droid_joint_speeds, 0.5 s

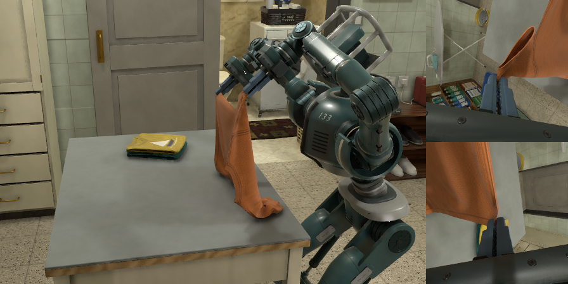R joints 141 53 -95 129 -88 85 -16, 403 -170 291, 73 4 -68, 68 4 73, 3. L joints 148 42 -89 113 -81 97 -17, 392 156 383, 73 4 -68, -68 -4 -73, 4. Torso joints 263. Base. Camera 724 1343 709, -18 -92 -36, -98 19 1

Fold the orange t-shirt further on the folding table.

[-0.22, -0.04, -0.12, -0.06, -0.25, -0.15, 0.00, 0.95, -0.21, 0.02, -0.11, 0.02, -0.20, -0.16, -0.01, 0.94, 0.000, 0.000, 0.000, 0.000]
